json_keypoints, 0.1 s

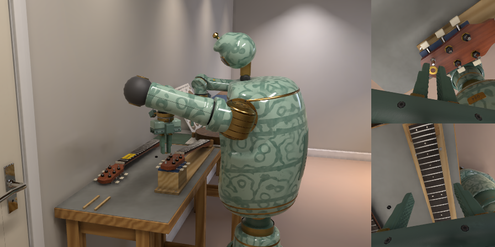R 339 -470 162, 0 0 -100, -100 1 0, 70. L 364 24 164, 0 0 -100, -75 -66 0, 14. Base. Camera -90 1447 606, 25 -94 -22, -97 -26 1
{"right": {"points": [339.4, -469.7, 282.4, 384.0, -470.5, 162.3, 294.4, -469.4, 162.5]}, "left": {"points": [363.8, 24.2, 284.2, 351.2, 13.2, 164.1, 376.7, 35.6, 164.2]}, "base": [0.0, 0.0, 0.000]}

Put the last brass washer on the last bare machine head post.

{"right": {"points": [339.5, -469.5, 282.4, 384.0, -470.3, 162.3, 294.4, -469.1, 162.5]}, "left": {"points": [363.7, 23.9, 275.4, 356.2, 17.4, 155.4, 371.3, 30.7, 155.4]}}
